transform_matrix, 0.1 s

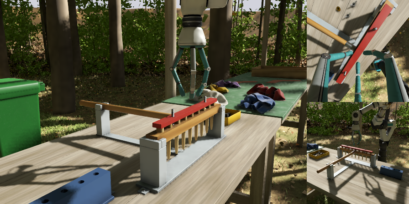R 271 -562 211, 1 0 -100, -65 76 0, 40, tips 0 -26 200, 23 13 199, -23 13 199. Base. Camera 636 206 369, -29 -93 -21, -95 30 -1
matrix: -0.762 -0.648 0.005 0.271 -0.648 0.762 0.002 -0.562 -0.005 -0.001 -1.000 0.211; gripper: 0.040; thumb: 0.000 -0.026 0.200; index: 0.023 0.013 0.199; middle: -0.023 0.013 0.199
base: 0.000 0.000 0.000

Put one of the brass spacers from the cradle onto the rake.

matrix: -0.624 -0.781 0.003 0.279 -0.781 0.624 0.004 -0.619 -0.005 0.000 -1.000 0.193; gripper: 0.034; thumb: 0.000 -0.024 0.200; index: 0.019 0.011 0.199; middle: -0.020 0.011 0.199
